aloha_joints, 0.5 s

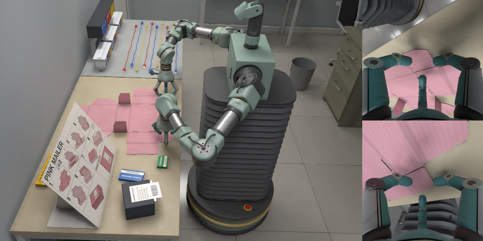R joints 82 40 -91 119 -122 90 19, 419 -111 23, -1 21 -98, -84 -54 -10, 47, tips 0 -31 133, 27 16 132, -27 16 133. L joints 55 55 -55 124 -137 115 118, 400 227 24, 1 -21 -98, -5 98 -21, 47, tips 0 31 132, 27 -16 132, -27 -16 132. Torso joints 289. Base. Camera 339 1412 1105, 0 -77 -64, -100 -2 3
[0.951, 0.955, -0.961, 2.169, -2.392, 1.999, 2.053, 0.33, 0.000, 0.031, 0.132, 0.027, -0.016, 0.132, -0.027, -0.016, 0.132, 1.438, 0.694, -1.595, 2.073, -2.128, 1.574, 0.332, 0.33, 0.000, -0.031, 0.133, 0.027, 0.016, 0.132, -0.027, 0.016, 0.133, 0.289, 0.000, 0.000, 0.000]

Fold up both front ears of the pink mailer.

[0.918, 0.951, -0.968, 2.154, -2.410, 1.966, 2.051, 0.34, 0.000, 0.031, 0.132, 0.028, -0.016, 0.133, -0.028, -0.016, 0.133, 1.410, 0.684, -1.606, 2.063, -2.154, 1.554, 0.341, 0.33, 0.000, -0.031, 0.133, 0.028, 0.016, 0.132, -0.027, 0.016, 0.133, 0.289, 0.000, 0.000, 0.000]
